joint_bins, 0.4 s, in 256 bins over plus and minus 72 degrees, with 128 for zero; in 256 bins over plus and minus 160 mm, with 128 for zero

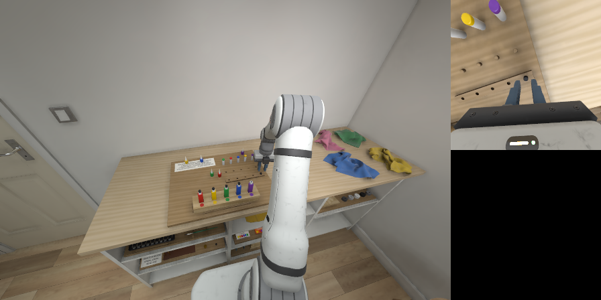R joints 21 32 103 0 45 -8, 559 -193 71, 1 0 -100, -22 -98 0, 22. Torso joints 494. Base. Camera 9 133 679, 77 -16 -62, -20 -98 0

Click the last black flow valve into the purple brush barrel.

128 131 129 128 124 128 52 128 128 128 128
